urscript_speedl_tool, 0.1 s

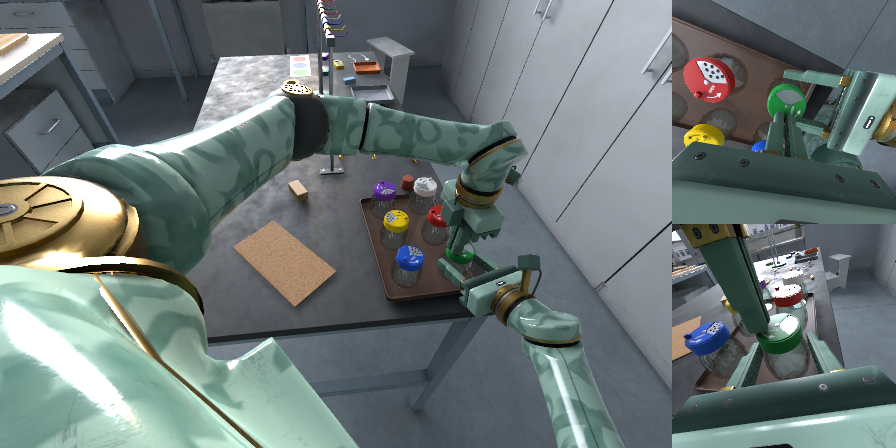R 249 528 394, -35 28 89, 93 0 36, 62. L 230 481 394, 0 100 -3, 28 -3 -96, 4. Camera 583, 0 73 68, 100 0 0

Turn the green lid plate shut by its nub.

speedl(in_tool([0.000, 0.000, 0.000, 0.00, 0.00, 0.00]), a=5) # right
rq_move(135) # right
speedl(in_tool([0.004, -0.015, 0.000, -0.07, -0.01, 0.99]), a=5) # left
rq_move(255) # left
